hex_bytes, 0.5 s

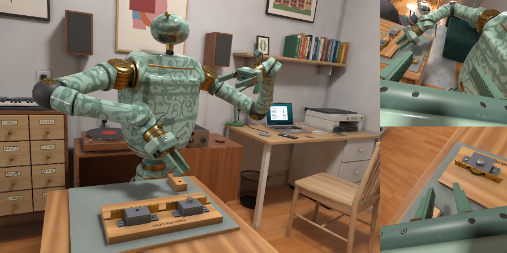R -1 302 770, 68 67 -30, -40 -1 -92, 34. L 160 44 1090, -86 33 -40, -45 -10 89, 110. Camera 403, 2 21 98, 100 -8 0

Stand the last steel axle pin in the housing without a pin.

5DC4DB605A187FD60CB01800800800800800800000
